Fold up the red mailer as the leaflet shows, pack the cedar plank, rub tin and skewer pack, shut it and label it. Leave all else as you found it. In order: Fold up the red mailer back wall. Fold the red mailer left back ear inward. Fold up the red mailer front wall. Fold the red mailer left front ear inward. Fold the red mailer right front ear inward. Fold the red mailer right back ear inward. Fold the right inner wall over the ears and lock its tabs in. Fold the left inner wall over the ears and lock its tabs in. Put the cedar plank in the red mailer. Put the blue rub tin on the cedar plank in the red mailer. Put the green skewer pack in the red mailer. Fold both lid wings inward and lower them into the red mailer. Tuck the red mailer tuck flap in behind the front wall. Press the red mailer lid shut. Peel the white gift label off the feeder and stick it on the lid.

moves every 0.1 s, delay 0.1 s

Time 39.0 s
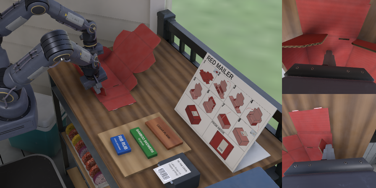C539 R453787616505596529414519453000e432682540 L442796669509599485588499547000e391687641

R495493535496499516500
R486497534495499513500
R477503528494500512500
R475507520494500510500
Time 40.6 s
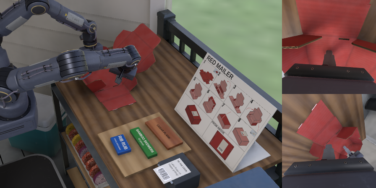C539 R478775616471583548412457521000e443699537 L442796669509599485588499547000e391687641

R532510496501524519500
R534514503502523520500
R538520513503523522500
R539524522504520522500
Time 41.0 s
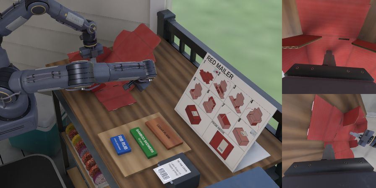C539 R493780617466571561441433545000e450714542 L442796669509599485588499547000e391687641

R535525530504518521500
R527525536504515518500
R511522544503509511500
R495518548502504504500
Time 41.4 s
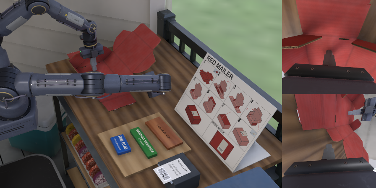C539 R504791631463558572470419550000e456737561 L442796669508599485588500547000e391687641

R492509535
hold
R500500502
hold
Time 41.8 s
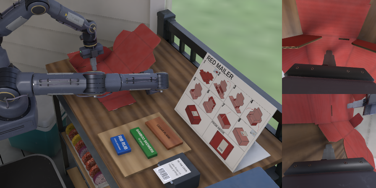C539 R502793640463558573471418550000e455738565 L442796669509599485588499547000e391687641

R499500500
R489500494
R477499487500500499500
R474492484499502494500
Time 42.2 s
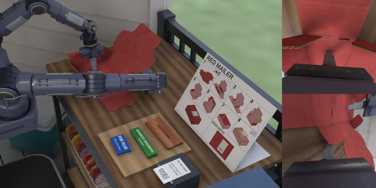C539 R498793637464558573471418550000e455733557 L442796669508599485588500547000e391687641

R477486487496504487500e489454453
R476485492493506483500e484448463
R476483500492506481500
R477483509490507480500
